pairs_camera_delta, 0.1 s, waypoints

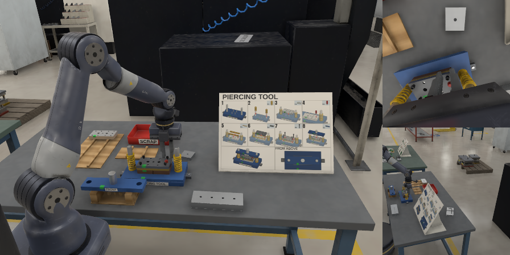R -88 101 1122, 4 90 43, 99 1 -12, 20. Base. Camera 650, -4 -90 -43

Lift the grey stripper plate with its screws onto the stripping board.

position x=-1 y=-14 z=-18 rotation rx=+0.1 ry=+0.0 rz=+0.2 | base forward=+0 left=+0 turn_left=+0.0
